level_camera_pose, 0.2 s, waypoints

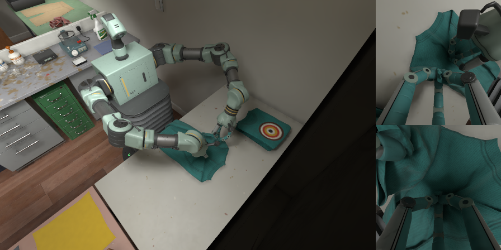R 23 875 520, 19 91 36, -41 41 -82, 0, tips 0 -9 143, 6 4 142, -6 4 142. L 106 812 550, -34 89 -32, -80 -45 -40, 1, tips 0 10 144, 7 -4 143, -7 -4 143. Base. Camera 901, -4 78 62, 100 6 0
R506719380519591536459541418000t500500500i500500500m500500500 L526703388466589468420455460001t500500500i500500500m500500500 B500500500

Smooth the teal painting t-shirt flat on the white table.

R506719381518592535459539418023t500522486i473484476m526485477 L526703388466589468420455460026t500478485i472516475m529516474
